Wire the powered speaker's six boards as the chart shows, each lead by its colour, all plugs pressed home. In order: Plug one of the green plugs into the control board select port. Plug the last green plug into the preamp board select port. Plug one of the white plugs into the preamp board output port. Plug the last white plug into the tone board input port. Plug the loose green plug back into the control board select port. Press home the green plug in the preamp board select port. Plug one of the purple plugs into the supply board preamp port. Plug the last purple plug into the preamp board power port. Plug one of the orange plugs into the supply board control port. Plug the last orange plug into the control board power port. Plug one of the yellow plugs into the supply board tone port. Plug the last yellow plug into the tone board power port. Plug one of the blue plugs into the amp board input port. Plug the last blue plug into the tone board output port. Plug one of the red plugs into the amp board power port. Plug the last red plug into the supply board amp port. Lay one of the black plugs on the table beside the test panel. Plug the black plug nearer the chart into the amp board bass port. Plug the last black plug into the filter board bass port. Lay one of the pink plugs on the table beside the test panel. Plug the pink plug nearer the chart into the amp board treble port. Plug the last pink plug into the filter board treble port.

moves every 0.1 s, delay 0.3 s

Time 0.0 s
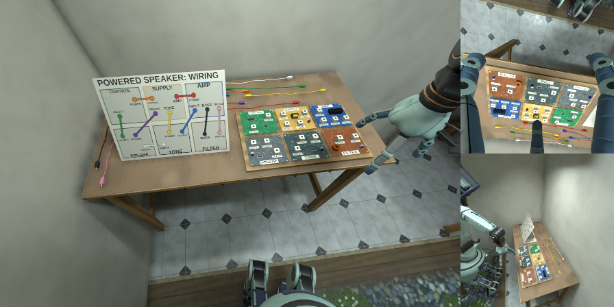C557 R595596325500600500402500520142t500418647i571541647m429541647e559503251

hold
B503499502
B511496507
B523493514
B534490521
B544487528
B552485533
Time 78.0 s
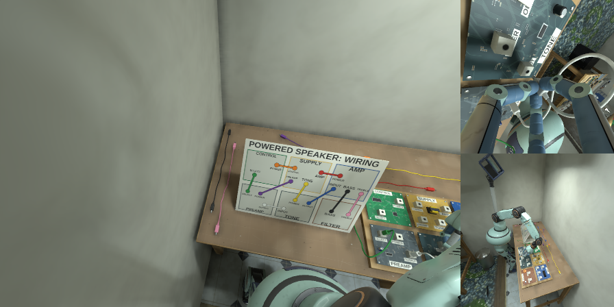C557 R670663271484577438481436426005t500493644i512505645m489504645e625554281

R499501500505493505500
R500502499
R500503499501498501500
R500505499
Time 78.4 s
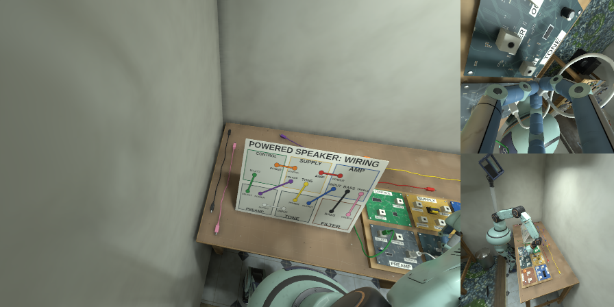C557 R670664271485579441491439421005t500493644i512505645m489504645e625552280

R500506500
R500506500
R500505500
R500504500
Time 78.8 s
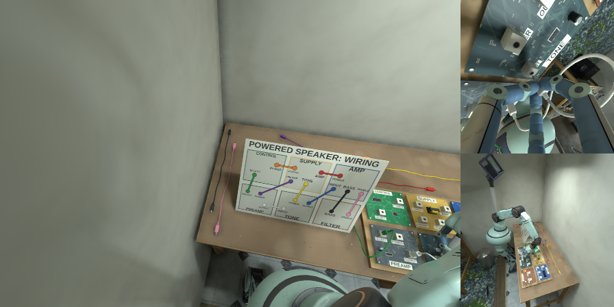C557 R669666271485580442495441420005t500493644i512505645m489504645e625553280

R500504500
hold
hold
Rt500501500
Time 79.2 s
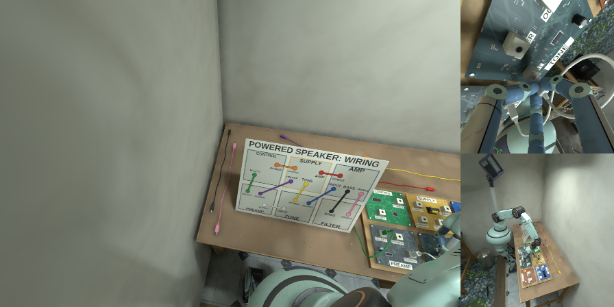C557 R670667271485580442495441420005t500493644i512505645m489504645e626554280

hold
Rt500502499i472492481m527494482
R500502500t500506498i468490477m531492478
R500503500t500506497i468490476m532491477
R500504500i470492479m530493480
R500506499m530493479
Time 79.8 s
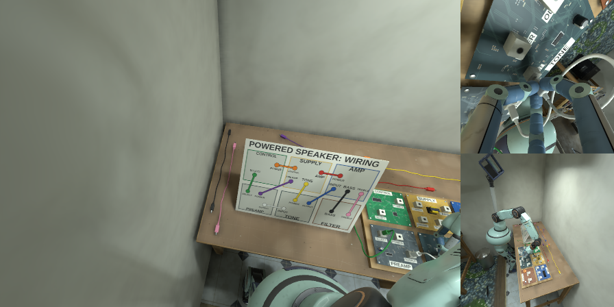C557 R670668271485580442495441420004t500494644i512505645m489504645e626555280

R500507499t500504498
R500508499t500503498
R500507499
R500506500t500503499i470491478
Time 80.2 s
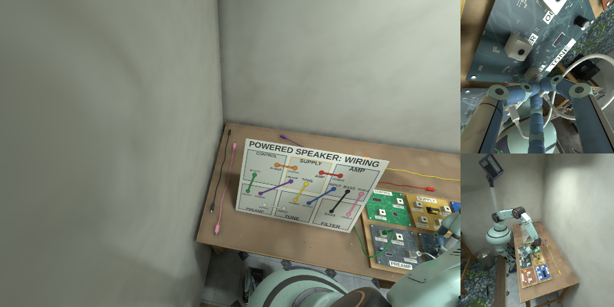C557 R670669271485580442495440420003t500496643i512506645m489504645e626556280

Rt500502499
R500506499
Rm531492479
Rt500501500
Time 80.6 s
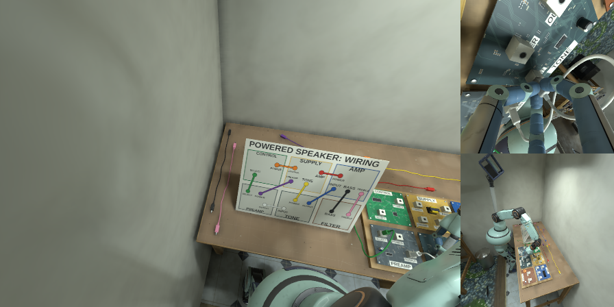C557 R670669271486580441495440420003t500496643i511506644m489505645e627556281

Ri476493485m523491485
R500503499t500501500i491497496m509498496
R500501499t500499500i501500500m499500500
R500499500t500497500i502501500m498502500
R501497501t500494500i504502500m497503500
R501492505t500487502i507505501m494505501
R502486510t500488502i507505501m493506501
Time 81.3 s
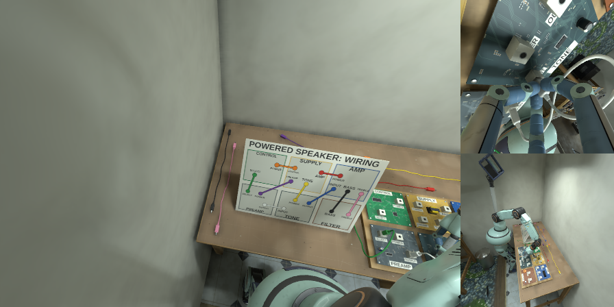C557 R670669271485580442495440420006t500495643i513507645m487506645e626556280

R504477515501500499500t500491502i502502501m496503501
R505468518502500499500t500495502m499501501
R505458518504500499500
R504452516506500499500
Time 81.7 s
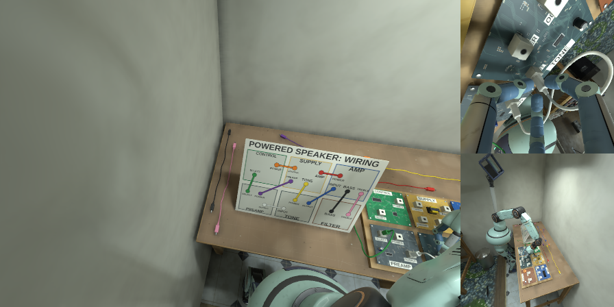C557 R670665274486580442495441420025t500482645i520511646m481511646e624553281

R501448515508501499500
R497447514510501498500
R488452516513500497500i500500501
R479460521517500496500
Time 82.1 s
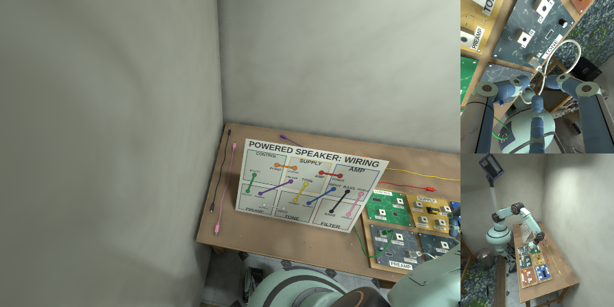C557 R672646282488585448494447415027t500479647i518511646m481511647e618541278

R470468526520500495500
R464476529521500495500
R466482527519500496500
R472486523517500497500
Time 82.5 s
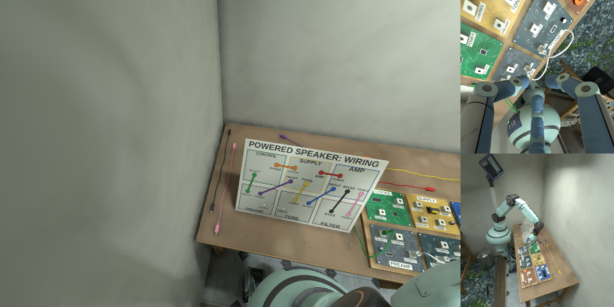C557 R666626291493595469491468406027t500479647i519511647m481511647e603522271

R480490516513501498500
R487493510508501499500
R494497505
R498500501501500500500
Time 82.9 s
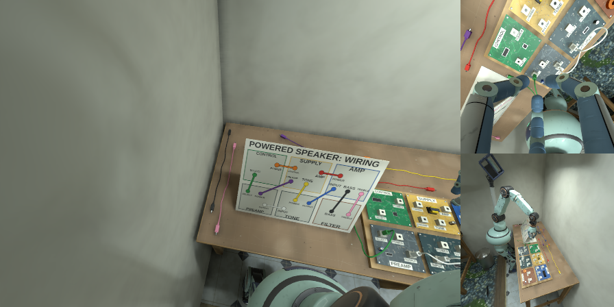C557 R653619303500600495490495401027t500479647i518511647m481511647e589511265

hold
hold
B496500500
B484500500
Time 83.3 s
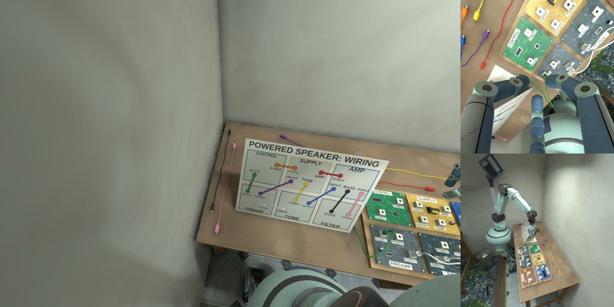C557 R650618305500600500489500401027t500479647i518511647m481511647e587510263

B471499500
B466499500
B474500500
hold
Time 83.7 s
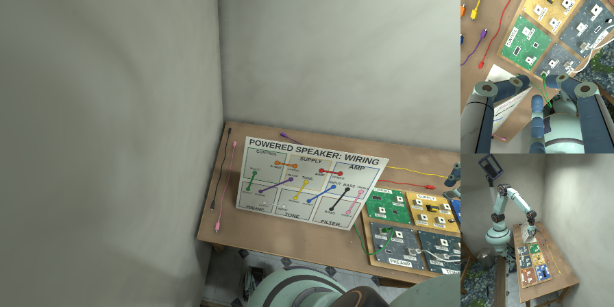C557 R650618304500600499489499401027t500479647i518511647m481511647e587510262

B499500500
B501500500
B499500500
B497500500
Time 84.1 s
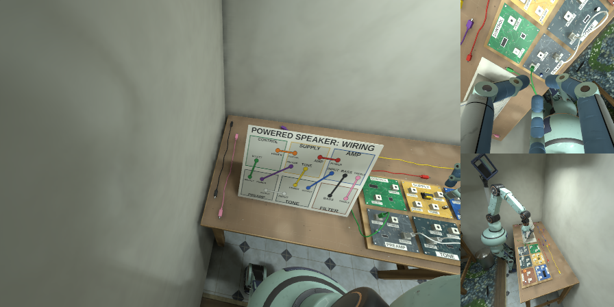C557 R650617305500600500489500401027t500479647i518511647m481511647e588510263

B495500500
B494500500
B494500500
B493500500
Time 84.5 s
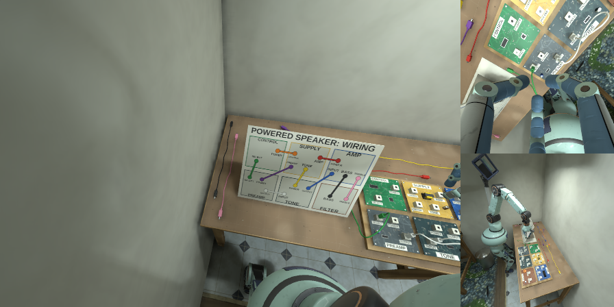C557 R650617305500600500489500401027t500479647i518511647m481511647e588510264

R500500500 B492500500
B492500500
B492499500
B491499500
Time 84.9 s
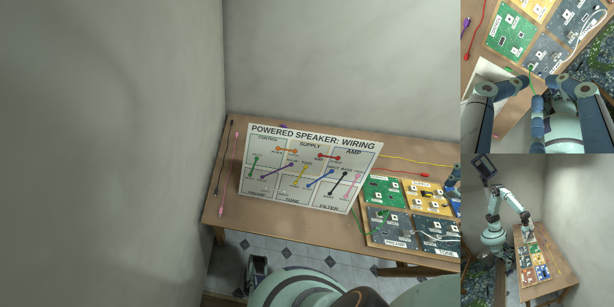C557 R650618305500600500489500401027t500479647i518511647m481511647e587510264

B490500500
B490500500
B490500501
B490500501
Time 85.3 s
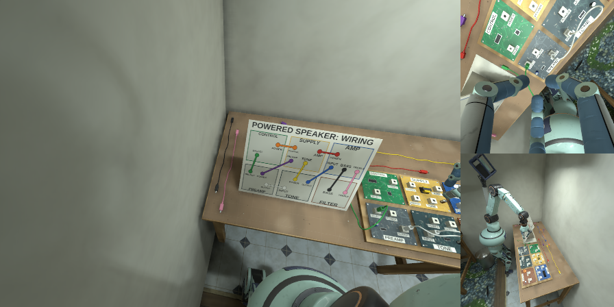C557 R650618305500600500489500401027t500479647i518511647m481511647e587510264

B489500500
B489500500
B489500500
B490500500
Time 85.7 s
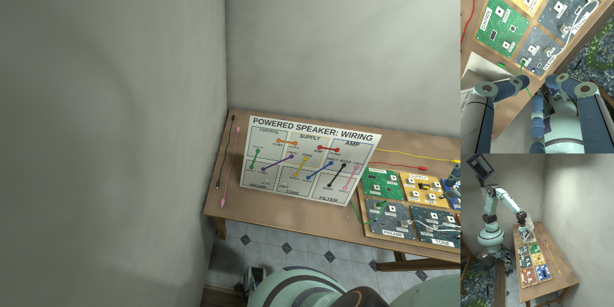C557 R650618305500600500489500401027t500479647i518511647m481511647e587510263

B490500500
B490500500
B490500500
B491500500
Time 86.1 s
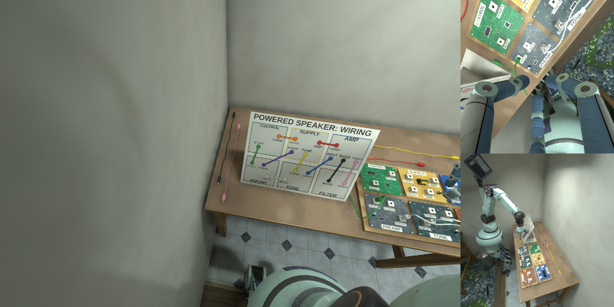C557 R650618305500600500489500401027t500479647i518511647m481511647e587510264

B491500500
B492500500
B493499500
B493499500
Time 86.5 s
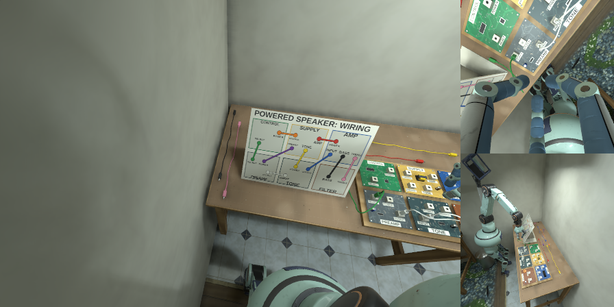C557 R650618305500600500489500401027t500479647i518511647m481511647e587510264

B493500500
B494500500
B496500500
B497500500
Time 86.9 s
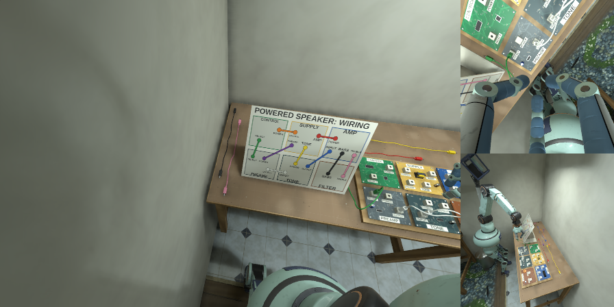C557 R650618305500600500489500401027t500479647i518511647m481511647e587510264

B497500500
hold
hold
hold
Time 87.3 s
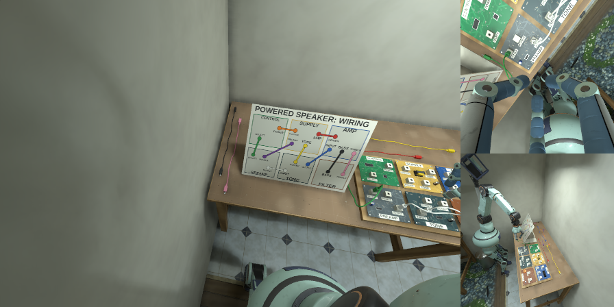C557 R650618305500600500489500401027t500479647i518511647m481511647e587510263

hold
hold
hold
hold
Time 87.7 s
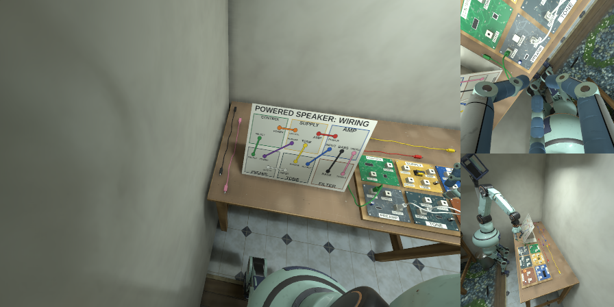C557 R650618305500600500489500401027t500479647i518511647m481511647e587510263

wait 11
R499500500
R494500501502500500500
R488501503505500500500
R477500505509499499500
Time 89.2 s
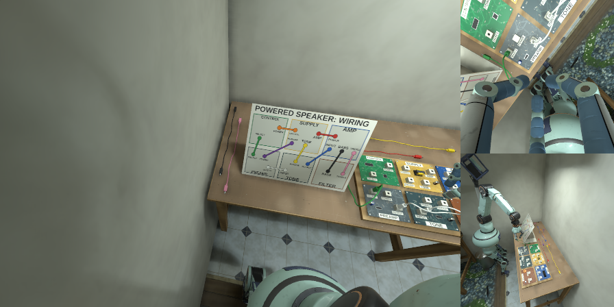C557 R650618305500600500489500401027t500479647i518511647m481511647e587510264

R467500508513498499500
R457503510516498499500
R452509511517499499500
R455518509516499499500
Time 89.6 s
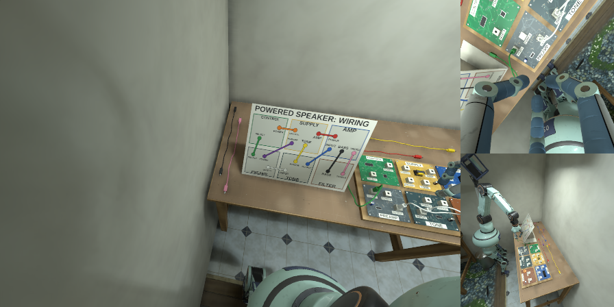C557 R642618307501599510490510401027t500479647i518511647m481511647e580506259

R464526507514499499500
R475534505510499500500
R484539503507499500500
R491537502
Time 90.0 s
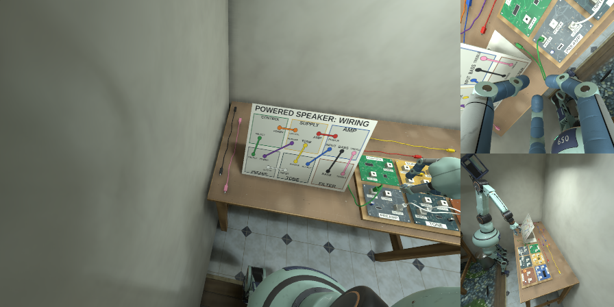C557 R623623312503594533493533406027t500479647i518511647m481511647e572503255

R496530500502500500500
R498521500
R500513500
R500506500
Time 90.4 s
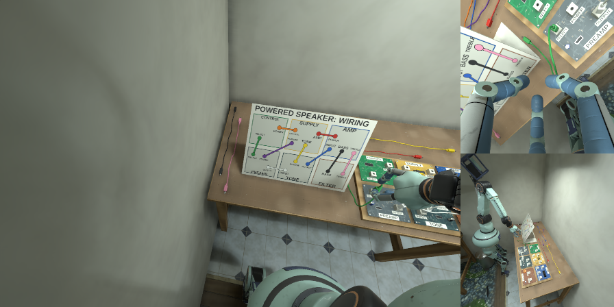C557 R617639313503591541494541409027t500479647i518511647m481511647e580507263

hold
hold
R499509495500498500500t500494500i505503500m496502500
R498519490500497500500t500493500i506503500m495503500
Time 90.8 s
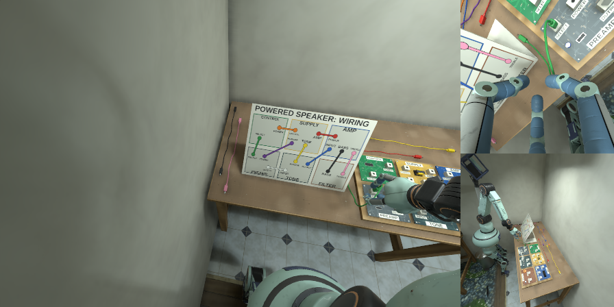C557 R617644313503591542494542409027t500479647i518511647m481511647e583509265

R499525490500497500500
R499527493501497500500
R497527501
R497526507
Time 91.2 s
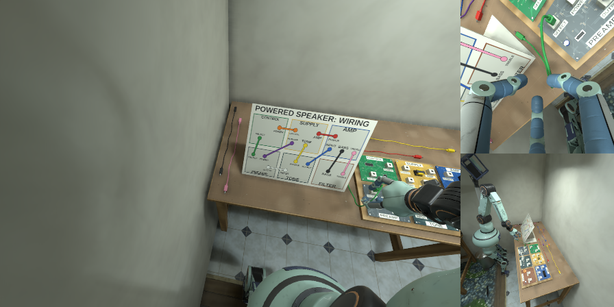C557 R616649311502591542496542409036t500473647i523513647m478513647e589513268

R498524509
R500521509
R502516509
R504512509
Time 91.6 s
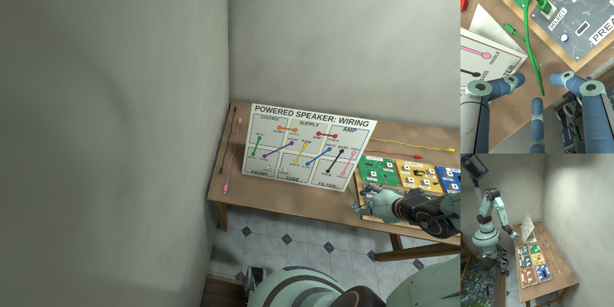C557 R615661312501591543498543410039t500472647i524514647m476514647e597521276

R505510508
R506509509
R505508508
R503507506
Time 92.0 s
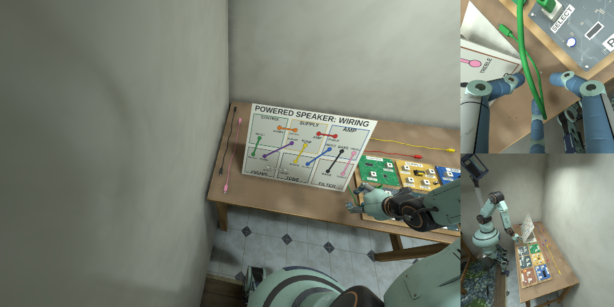C557 R616668316501590543498543410039t500472647i524514647m476514647e601527281

R501504503
hold
hold
R501500500t500506500i495497500m505497500
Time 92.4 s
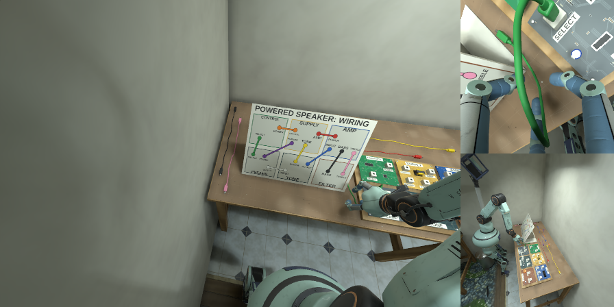C557 R618671319501591543498543410039t500472647i524514647m476514647e602529283

R501500499499499500500
Rt500506500i495497500m505497500
R500500500500500500500t500506500i494497500m505497500
Rt500505500i495497500m505497500
Rt500506500i494497500m505497500
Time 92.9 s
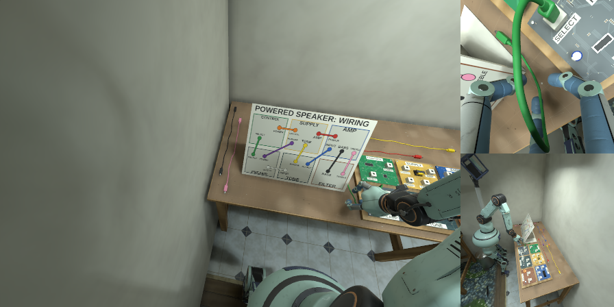C557 R618671318500591542499542409030t500477647i520512647m480512647e602529283

Rt500506500i494497500m505497500
Rt500505500i494497500m505497500
Rt500506499i494497499m506497499
Rt500506499i494496499m506497499
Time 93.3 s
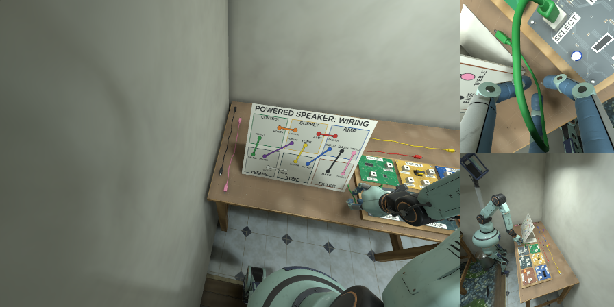C557 R618671318500591542499542409017t500484647i515508647m485508647e602529283

Rt500505500i495497499m505497499
Rt500504501i495497500m505497500
Rt500504500i494497499
Rt500506499i493497499m506497499
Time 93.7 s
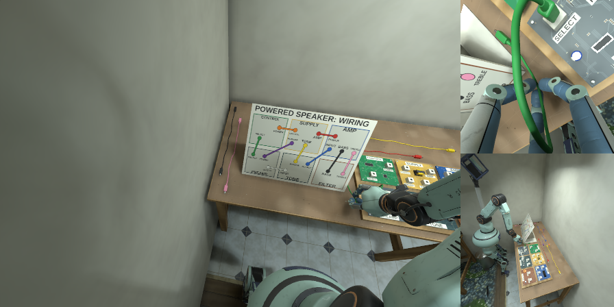C557 R618671318500591542499542409003t500491646i509505647m491505647e602529283

Rt500507499i492496498m507496498
Rt500505498i495498497m505498497
R500499500t500508496i489494494m510494495
R500495497t500511494i485491491m515491492
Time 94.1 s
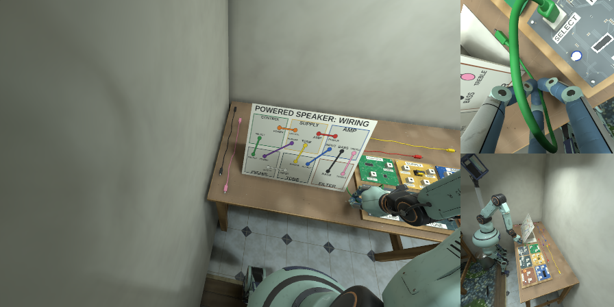C557 R618671318500591542499542409001t500493648i508504649m492504649e602529283

R500491494500501500500t500513493i482490489m517490490
R500487491499502500500
R500484488499502500500i484491490
R501480487498501500500
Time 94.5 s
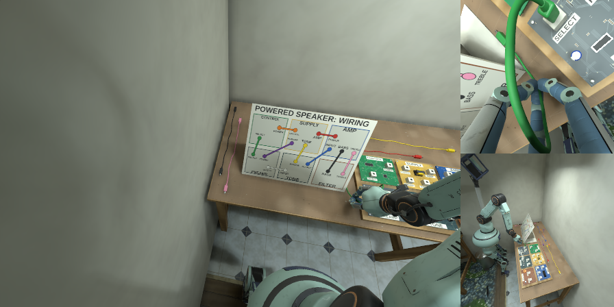C557 R618670318501591542499542409000t500494648i506503649m492504649e601528281

R500479487497499500500
R499477487497496500500
R498475486497493500500
R498475486496491500500
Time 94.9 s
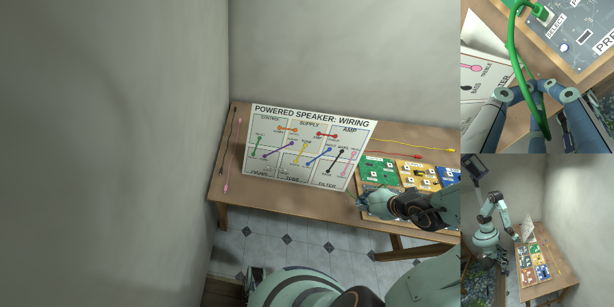C557 R618662312502592540497540408000t500494648i506503649m493504649e596520275

R497478487496488500500
R494482490499479501500
R491487493501471502500
R491491494502472502500
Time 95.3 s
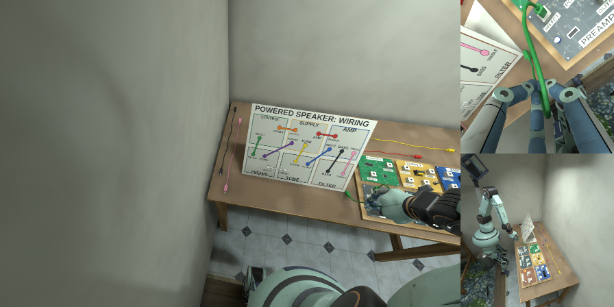C557 R617651307498593536507536407000t500494648i506503649m493504649e589512266

R492493496503477501500
R495496498502487501500
R498498499
R499500500500499500500
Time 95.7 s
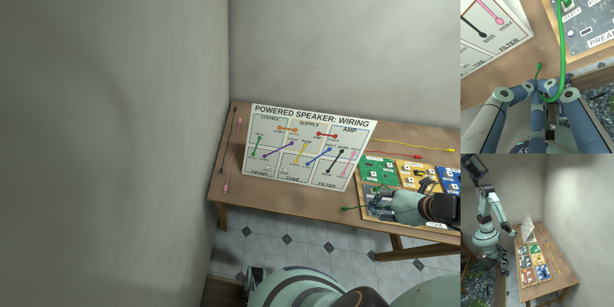C557 R613646303483593534541538417000t500494648i506504649m493504649e588511263

hold
R500500500
hold
hold
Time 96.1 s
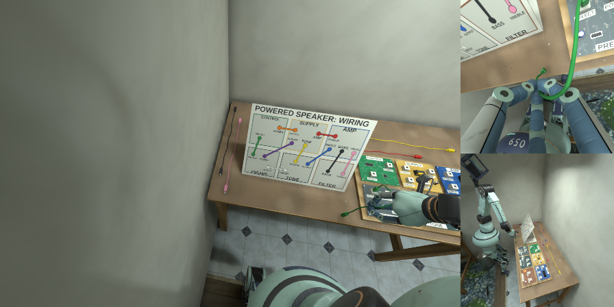C557 R612645303480592533548539421000t500494648i506504649m493504649e588511263

R497500503500491502500
R494500507501481503500
R492500509502474505500
R491500510504469506500
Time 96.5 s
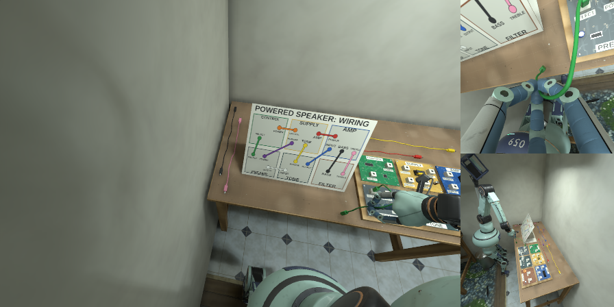C557 R612645303479592533549539422000t500494648i506504649m493504649e589511263

R490501511506467507500
R489501512506468508500
R489502512503468508500
R490503513501468509500
